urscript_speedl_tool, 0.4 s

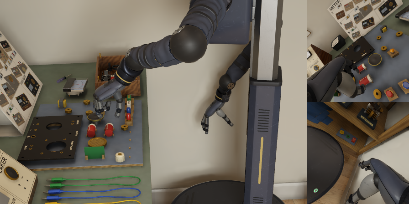R 255 1125 2025, 33 94 -4, -94 33 11, 96, tips 15 -12 123, 21 106 124, 4 106 125, -13 107 122, -28 104 102. L -175 761 1482, 0 100 0, 100 0 4, 24, tips 15 -18 124, 15 -72 125, 6 -43 74, -10 -40 66, -22 -39 59. Base. Camera 1658, -2 44 90, 100 4 0

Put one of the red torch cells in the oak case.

speedl(in_tool([0.000, 0.000, 0.000, 0.00, 0.00, 0.00]), a=5) # right
rq_move(0) # right
set_thumb([0.000, 0.000, 0.000]) # right
set_index([0.000, 0.000, 0.000]) # right
set_middle([0.000, 0.000, 0.000]) # right
set_ring([0.000, 0.000, 0.000]) # right
set_little([0.000, 0.000, 0.000]) # right
speedl(in_tool([0.000, -0.001, 0.011, 0.00, 0.00, 0.00]), a=5) # left
rq_move(230) # left
set_thumb([0.001, -0.020, -0.002]) # left
set_index([0.002, 0.016, -0.002]) # left
set_middle([0.000, 0.001, -0.004]) # left
set_ring([0.000, 0.000, -0.004]) # left
set_little([0.001, 0.000, -0.002]) # left
set_base([0.000, 0.000, 0.000])
